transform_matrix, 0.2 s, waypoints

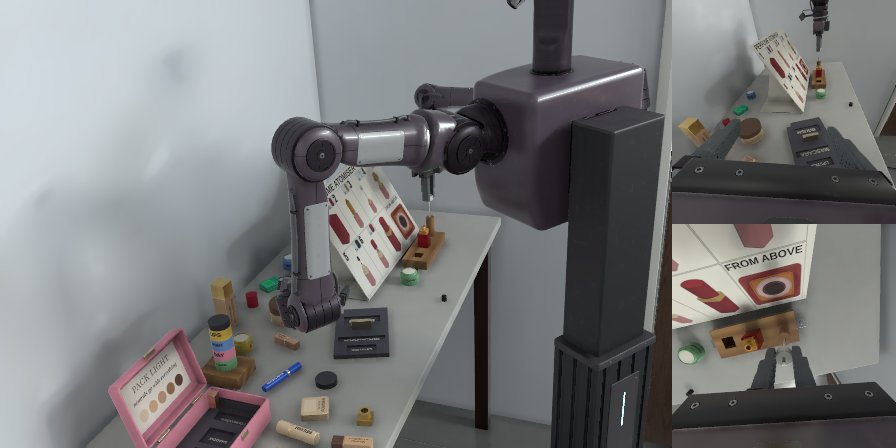R 634 -128 154, 1 0 -100, 47 -88 1, 20. L 284 422 215, 74 -60 -32, -67 -71 -22, 110. Base. Camera -933 1017 971, 80 -43 -42, -50 -86 -9
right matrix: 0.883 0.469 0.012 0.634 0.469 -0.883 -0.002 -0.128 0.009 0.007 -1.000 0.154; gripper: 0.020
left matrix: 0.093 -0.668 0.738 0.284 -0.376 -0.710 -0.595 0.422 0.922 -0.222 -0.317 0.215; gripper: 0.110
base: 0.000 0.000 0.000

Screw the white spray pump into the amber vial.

right matrix: 0.884 0.468 0.005 0.631 0.468 -0.884 -0.002 -0.126 0.003 0.004 -1.000 0.170; gripper: 0.000
left matrix: 0.092 -0.667 0.739 0.284 -0.376 -0.710 -0.595 0.423 0.922 -0.223 -0.316 0.214
